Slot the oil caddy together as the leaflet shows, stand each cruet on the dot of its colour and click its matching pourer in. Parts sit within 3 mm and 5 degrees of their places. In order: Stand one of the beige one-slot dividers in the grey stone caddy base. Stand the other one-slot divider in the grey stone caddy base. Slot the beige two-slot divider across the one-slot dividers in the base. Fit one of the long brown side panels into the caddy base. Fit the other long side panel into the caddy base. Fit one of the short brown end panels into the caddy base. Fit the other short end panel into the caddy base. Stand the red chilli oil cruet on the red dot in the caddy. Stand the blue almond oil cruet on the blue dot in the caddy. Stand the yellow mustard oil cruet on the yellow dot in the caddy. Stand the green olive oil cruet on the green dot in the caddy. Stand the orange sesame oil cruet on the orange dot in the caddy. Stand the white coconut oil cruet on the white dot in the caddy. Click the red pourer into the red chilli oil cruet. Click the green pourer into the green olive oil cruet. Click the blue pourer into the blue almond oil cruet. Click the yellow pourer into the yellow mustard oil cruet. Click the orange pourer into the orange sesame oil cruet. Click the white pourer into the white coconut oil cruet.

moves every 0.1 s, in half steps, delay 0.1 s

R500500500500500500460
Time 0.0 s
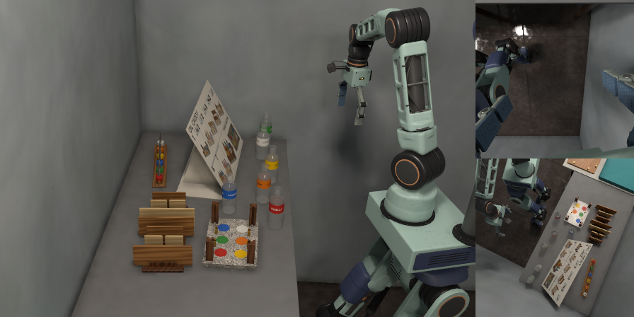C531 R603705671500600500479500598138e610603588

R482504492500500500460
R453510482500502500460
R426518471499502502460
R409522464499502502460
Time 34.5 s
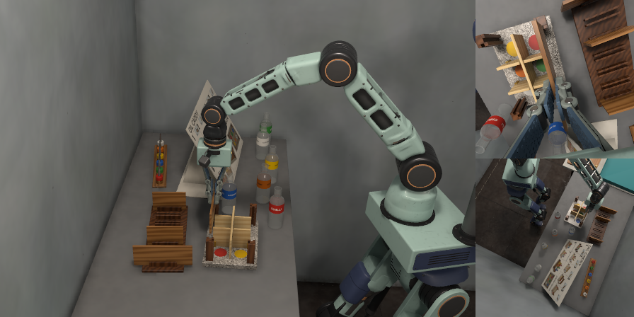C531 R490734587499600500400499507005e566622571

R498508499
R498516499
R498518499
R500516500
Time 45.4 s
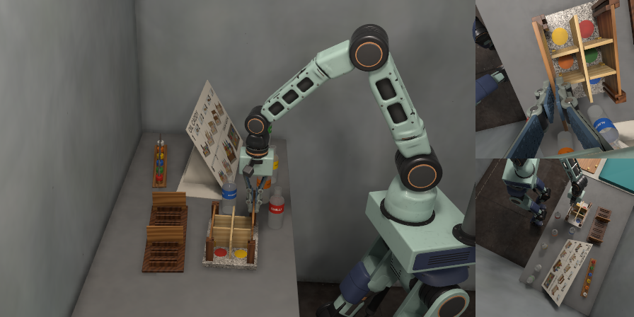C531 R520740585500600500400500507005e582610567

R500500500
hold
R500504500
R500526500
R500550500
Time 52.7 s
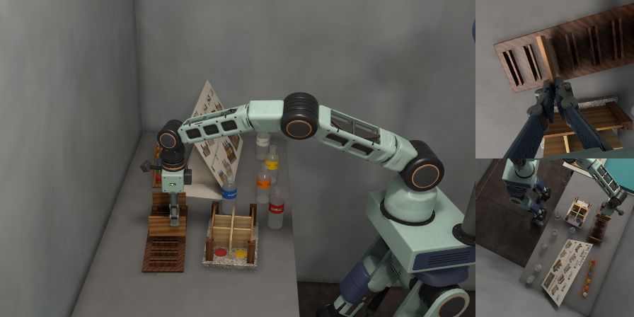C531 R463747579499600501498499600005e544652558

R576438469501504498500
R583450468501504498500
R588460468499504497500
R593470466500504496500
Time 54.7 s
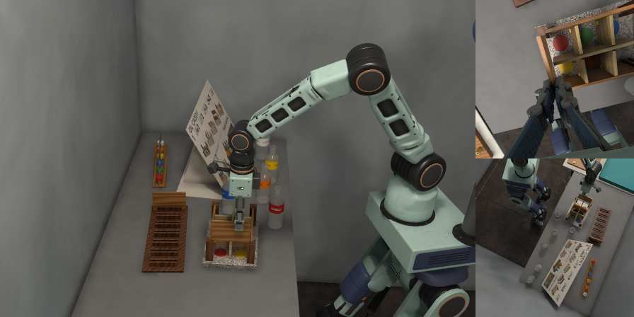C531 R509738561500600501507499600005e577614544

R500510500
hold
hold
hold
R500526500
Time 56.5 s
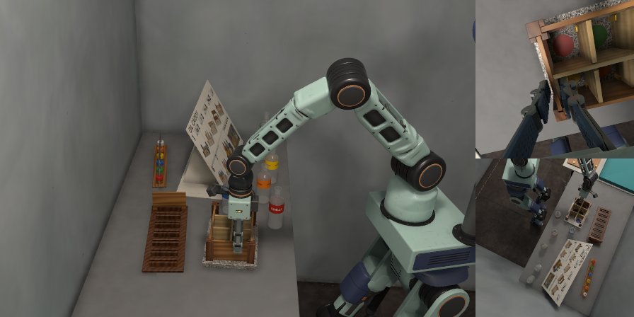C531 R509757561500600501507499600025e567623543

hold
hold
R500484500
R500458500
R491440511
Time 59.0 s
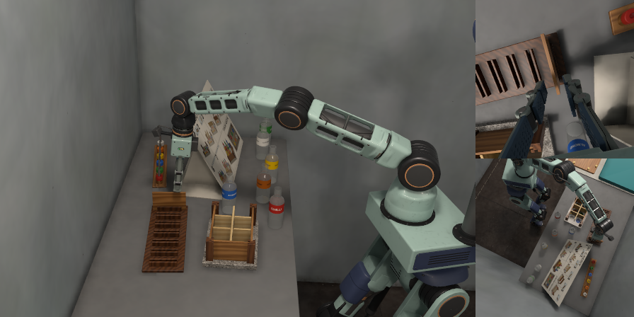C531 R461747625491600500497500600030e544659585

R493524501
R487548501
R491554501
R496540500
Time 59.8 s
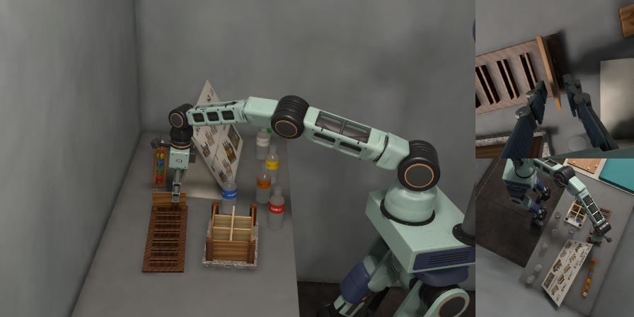C531 R459758625490600500497500600030e542667586

R500500500500500500470
hold
hold
hold
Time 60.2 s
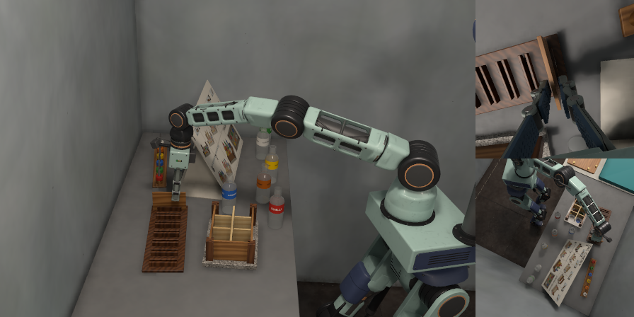C531 R459758625490600500497500600010e542667586

hold
hold
hold
hold
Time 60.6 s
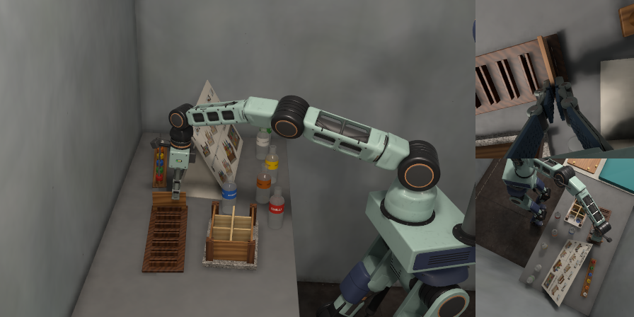C531 R459758625490600500497500600005e542667586

R500474500
R505448498
R528436490500502500500
R556438480500504500500
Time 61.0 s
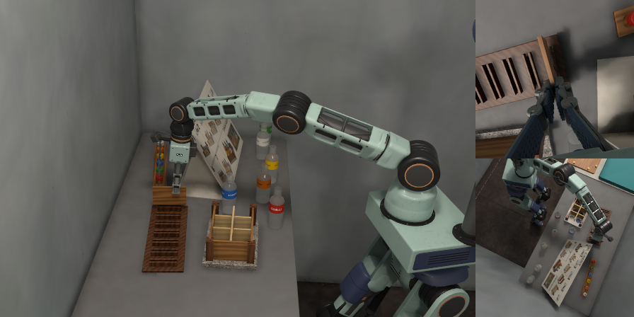C531 R460751625490600500498500600005e543663585

R577442472501506498500
R589452470e550396449
R593462470499504497500
R595464466499504497500
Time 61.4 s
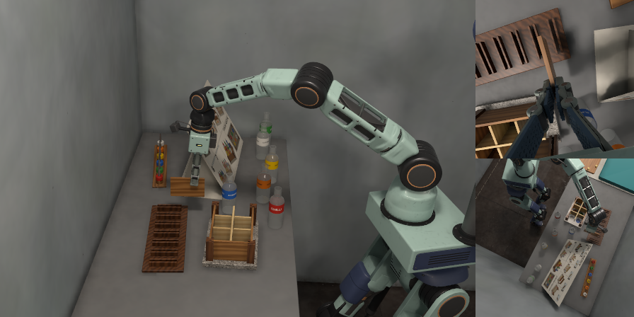C531 R477739619489599501501499600005e552639576

R597466467499504497500
R595470466499504497500
R592476467500504496500
R589484468500504496500
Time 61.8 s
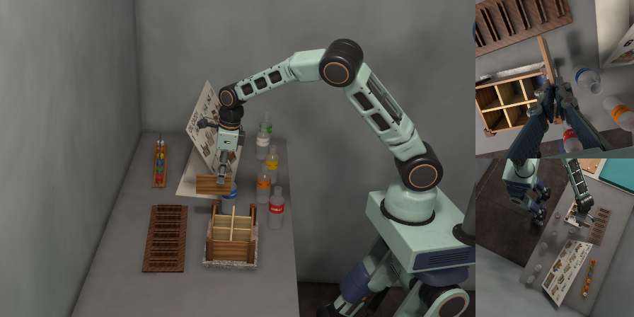C531 R498732611489599501504499600005e567620568

R570500473499504497500
R548516484501504498500
R523520492
R507514499
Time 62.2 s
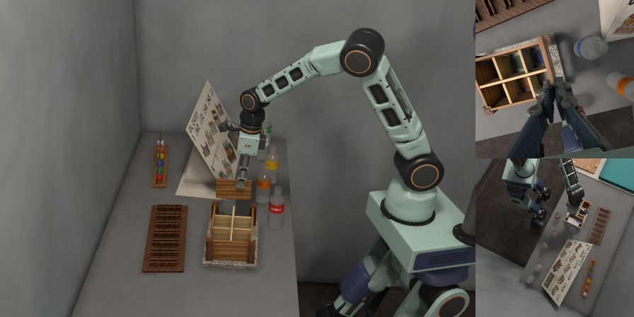C531 R512733606490599502507499600005e578612565

R500508500
hold
hold
hold
R499504508499500497500
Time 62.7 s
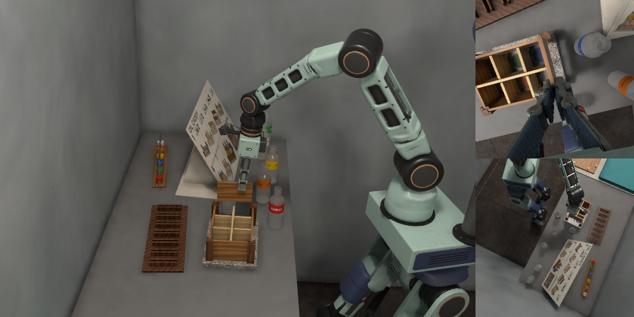C531 R512734606491600502507499600005e577612565

R499510513
R498518510499500497500
R499522502
R500522500
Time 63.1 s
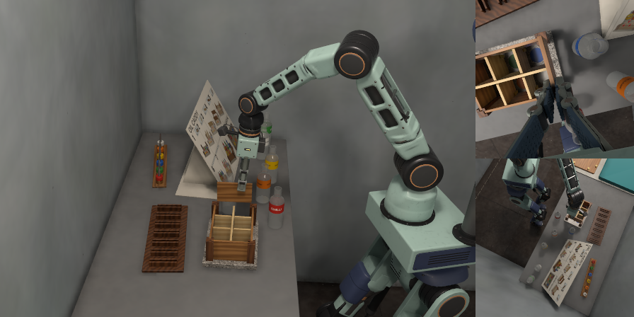C531 R512737608492600501507500600005e575614566

R501520498
R500522500
hold
hold
R501502498
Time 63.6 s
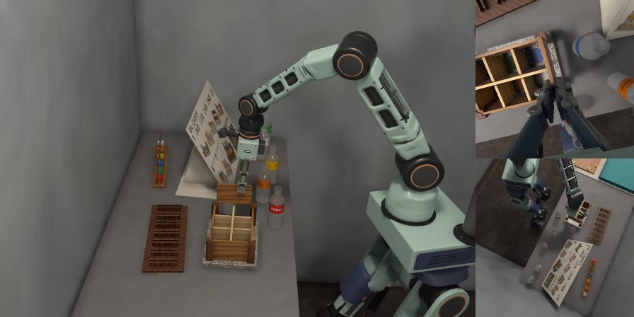C531 R512738608492600501507500600005e574615567

R499486497
R501476494
R499476491
hold
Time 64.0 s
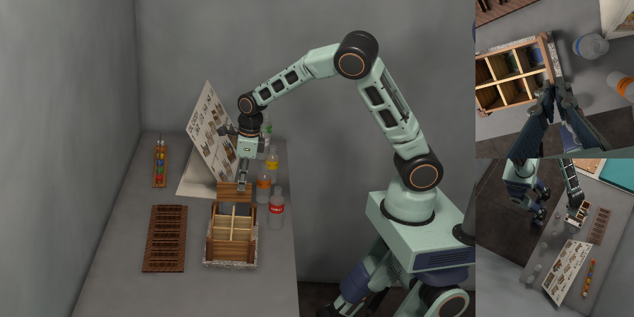C531 R512735607493600501507500600005e575614566

R499498497
hold
hold
R501508498
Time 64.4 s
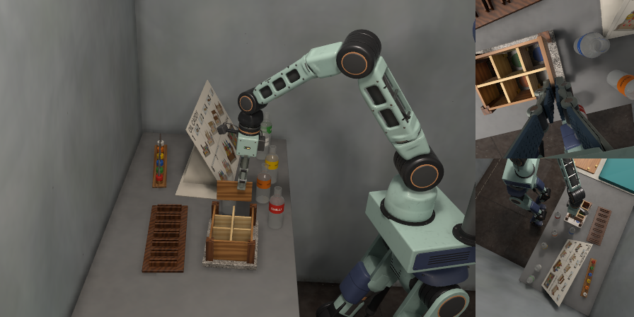C531 R512734606493600501507500600005e576613565

R503516499
R503518499e490508493
R501516498e490508493
R500516500
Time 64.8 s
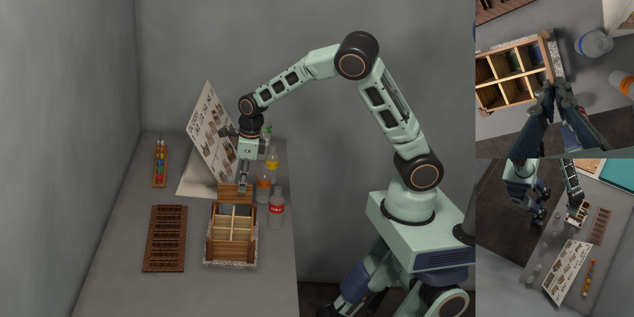C531 R512737606493600501507500600005e575614565

R499516502
R500510500
hold
R500500500
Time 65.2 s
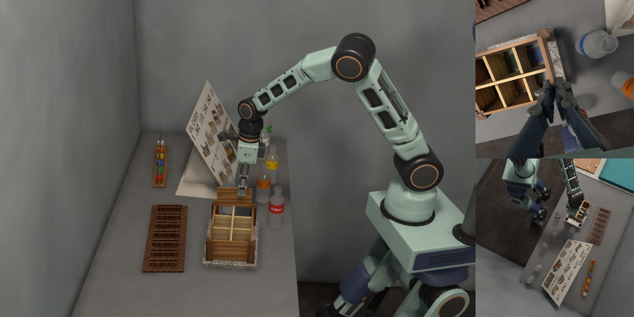C531 R512740606493600501507500600005e573615565

hold
R500504500
R500526500
R500550500
R499562502
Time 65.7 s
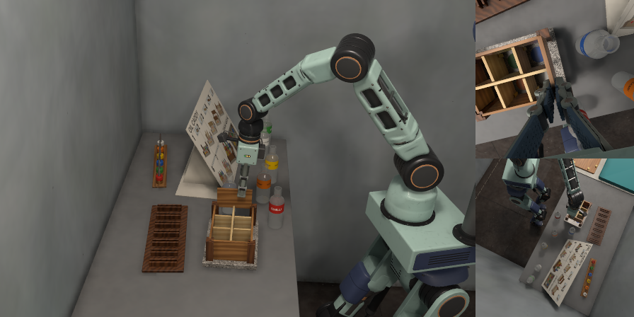C531 R512742606493600501507500600005e572616565

R500560500
R500544500
R500530500
R500514500
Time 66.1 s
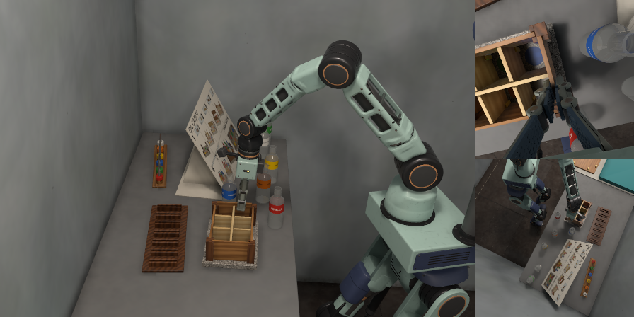C531 R512754606493600501507500600005e566621568

hold
hold
R500502500500500500540
R500502500500500500540
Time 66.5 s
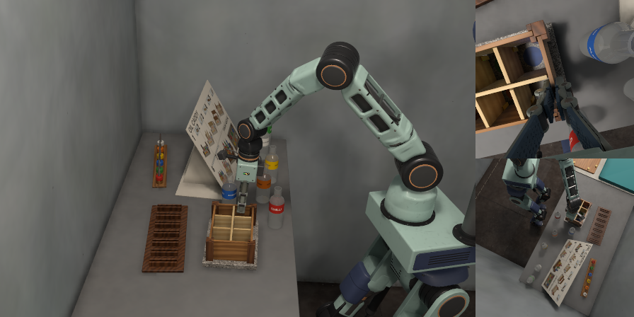C531 R512756606492600501507500600005e565622568

R500502500500500500540
R500500500500500500536
hold
hold
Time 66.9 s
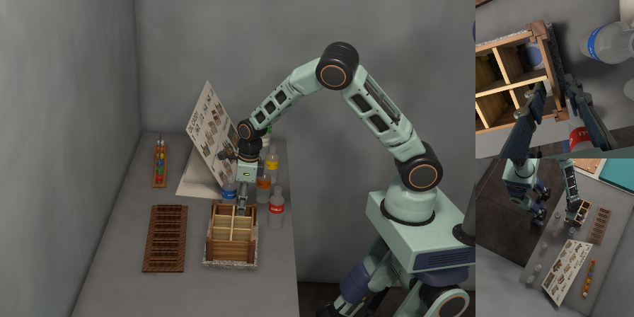C531 R512756606492600501507500600040e565622568

hold
hold
R498484499
R498458499
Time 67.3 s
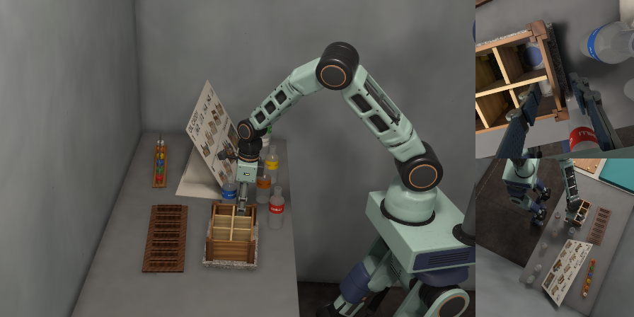C531 R512756606493600501507500600050e565622568

R511438500
R533430505502500496500
R551432508501498494500
R565434510499498493500
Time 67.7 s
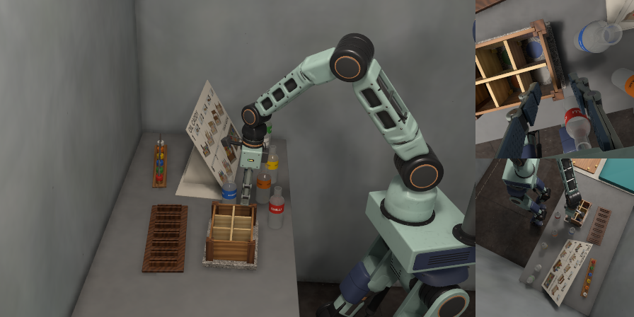C531 R516742607494600502507499600050e573616566

R573440512499498493500
R576446511501498494500
R572458509501498494500
R564476508499498493500
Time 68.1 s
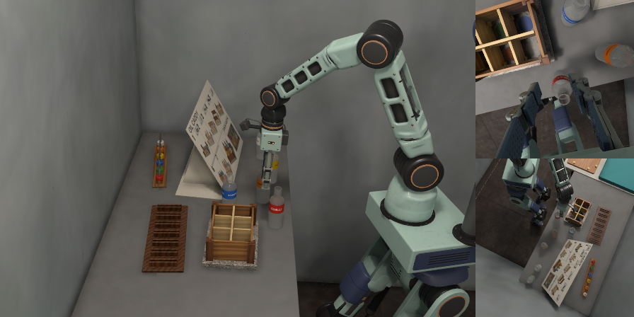C531 R532729609497600501505499600050e588607565

R546496509499498493500
R526514505500498496500
R508518501
R502512501
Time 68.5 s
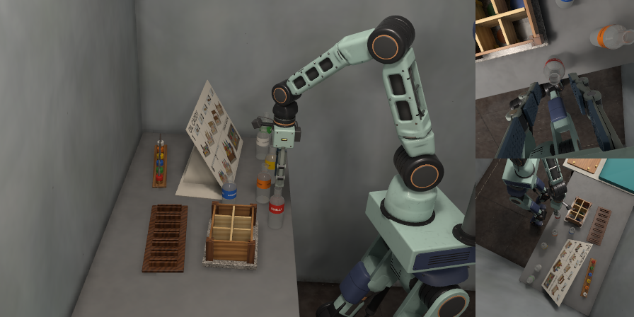C531 R541729610500600501504499600050e594604566

hold
R500500500
hold
R498514499
R498540499
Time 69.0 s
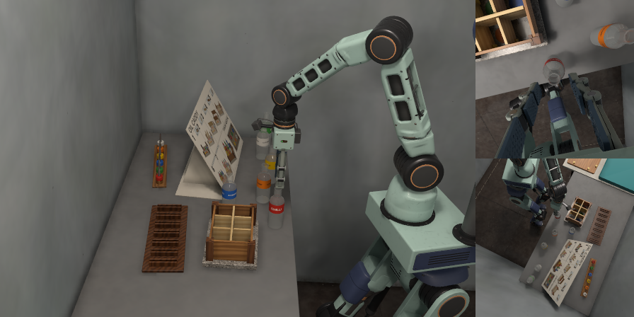C531 R541730610500600501504499600050e593604566

R499554497
R498548499
R500532500
hold
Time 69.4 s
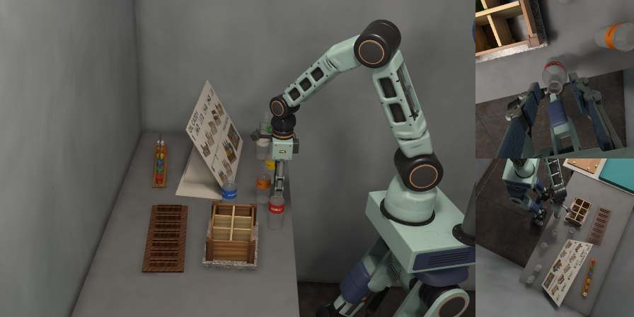C531 R540740610501600501504499600050e586607567

hold
hold
hold
R500500500500500500460
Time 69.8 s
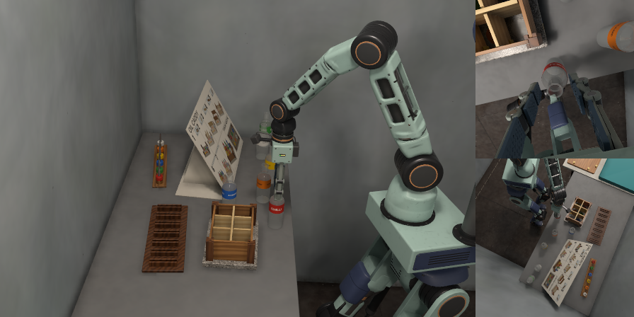C531 R541741610500600501504499600050e585608568

R500500500500500500460
R500500500500500500460
R500500500500500500460
R500500500500500500469
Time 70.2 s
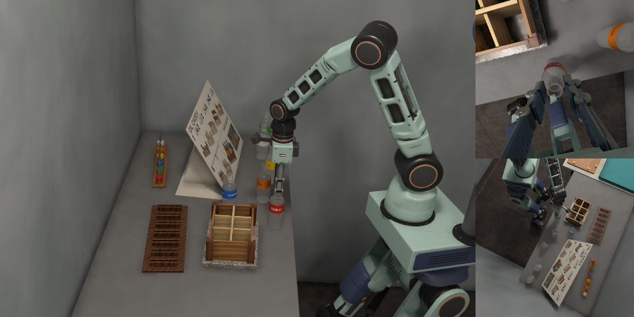C531 R540741610500600501504499600025e585608568

hold
hold
hold
hold
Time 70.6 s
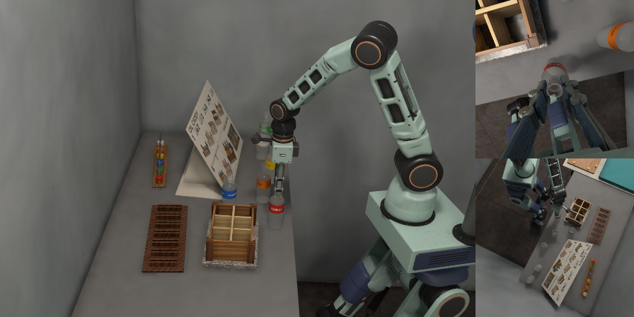C531 R541741610500600501504499600023e585608568

hold
R500486500
R499468497
R494442482500498500500
R484424465500496500500
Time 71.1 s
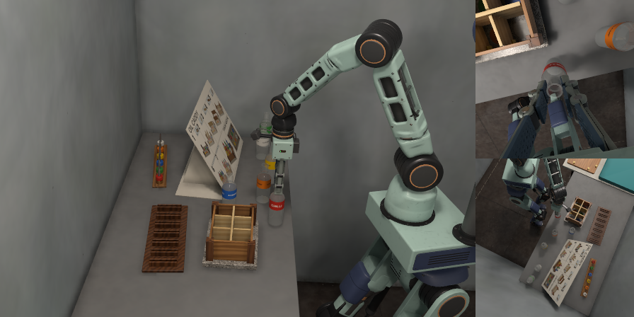C531 R540736609500600501503499600023e588607567

R476418453501494498500
R468422443499492497500
R455434437498494499500
R442444436498494499500
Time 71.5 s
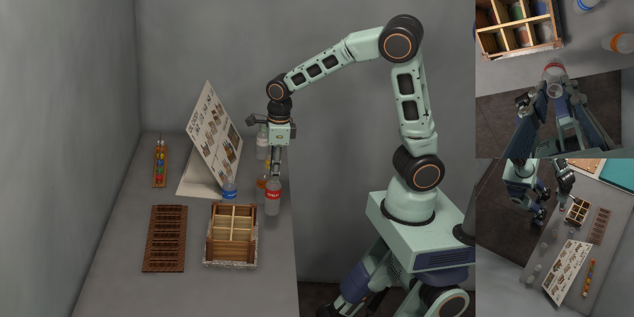C531 R534719598500600501499499600023e599602563

R430460435500494500500
R421474436500494500500e458516471
R417482439498494499500
R415486440497492501500
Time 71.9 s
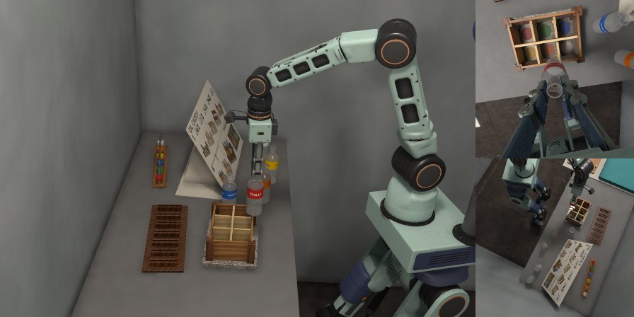C531 R518711584501600501494499600023e595604558

R416492443499492502500
R421500445499494502500
R438514456499496502500
R458524471499496502500
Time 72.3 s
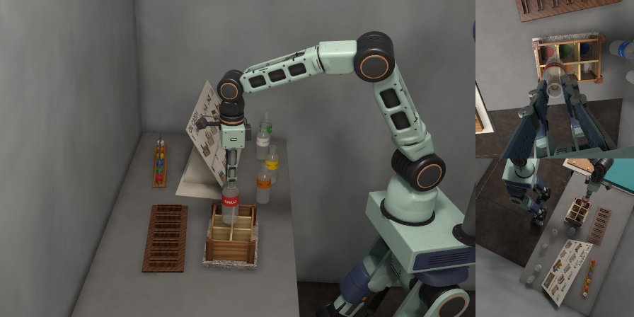C531 R500710572501600501489499599023e582610553

R479522487
R494514498
R500506500
hold
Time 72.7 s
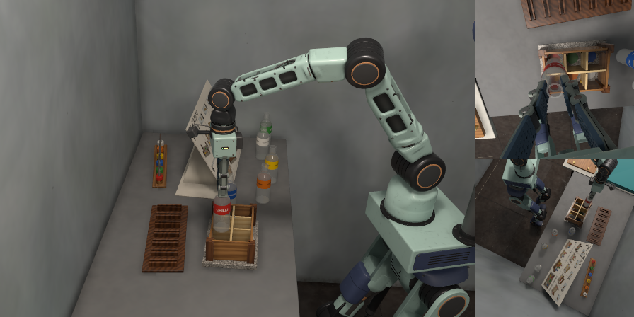C531 R496714569501600500488500599023e577613552

hold
hold
R499520502
R499542502
R500558500
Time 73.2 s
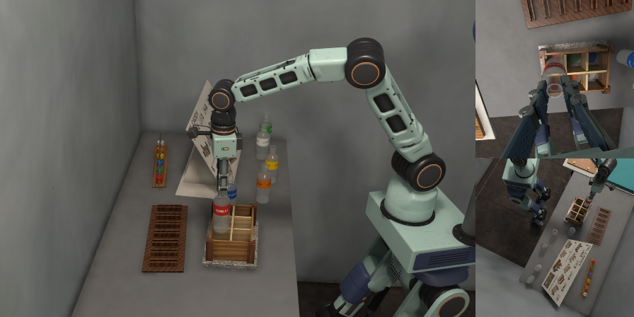C531 R496715569500600500488500599023e576614552

R500564500
R500568500
R500564500
R500548500
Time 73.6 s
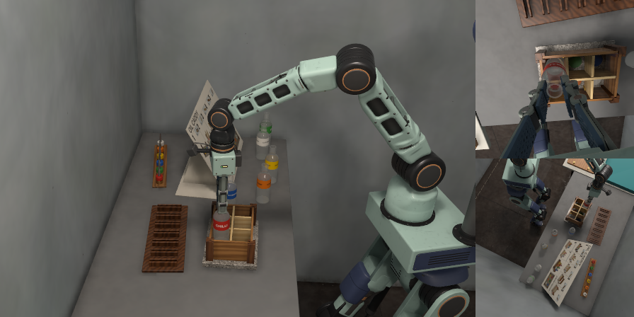C531 R496730570501600500488500599023e571618551

R502530501
R502512501
R500502500
hold
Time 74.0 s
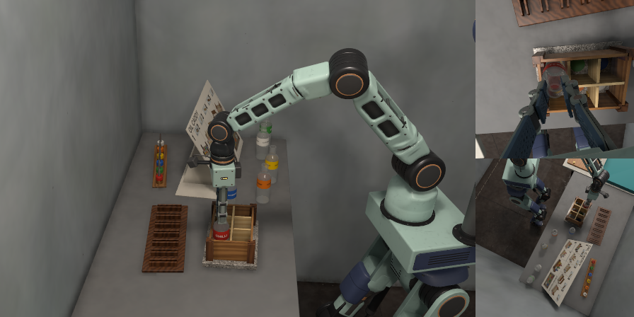C531 R496737570501600500488500599023e568620551

hold
R500502500500500500527
hold
hold
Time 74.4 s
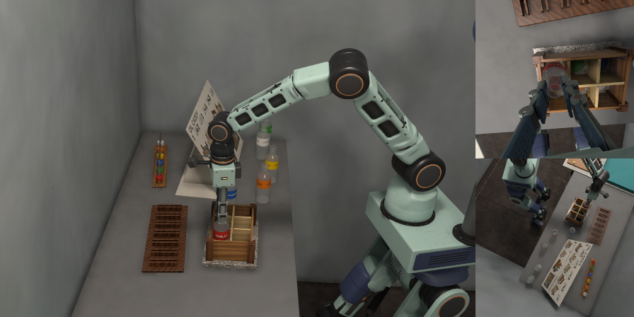C531 R496737569501600500488500599025e568620551

hold
hold
hold
R500484500
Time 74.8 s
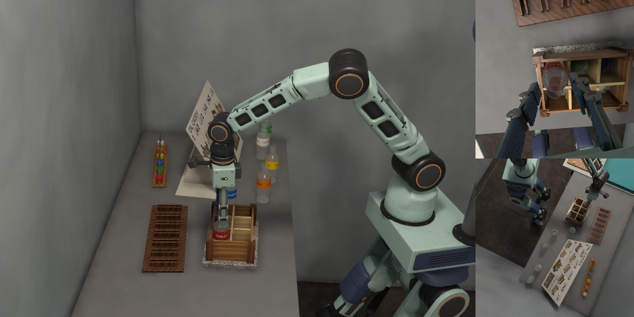C531 R496737569501600500488500599050e568620551

R500456500
R501440513
R505442539500504500500e520482509
R509458567500506500500
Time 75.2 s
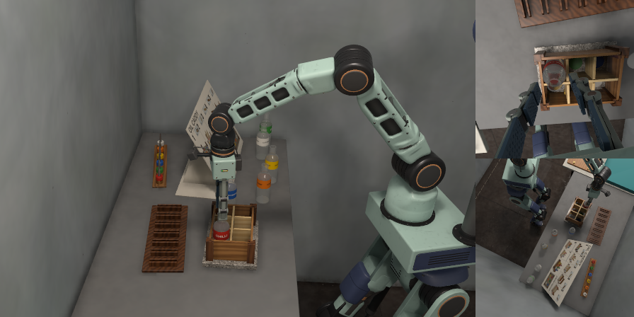C531 R497729570500600501488499599050e571617552

R510476585500506500500
R509488597500508500500
R510494600500508500500
R511498598500506500500
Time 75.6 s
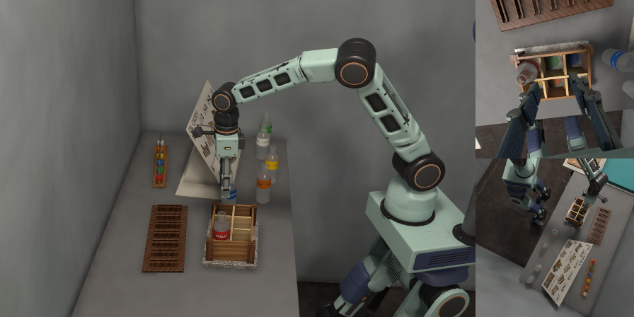C531 R499723588500600500493500600050e573616558

R511500598500506500500
R510502600502506501500
R510504600502506501500
R508512593500508500500
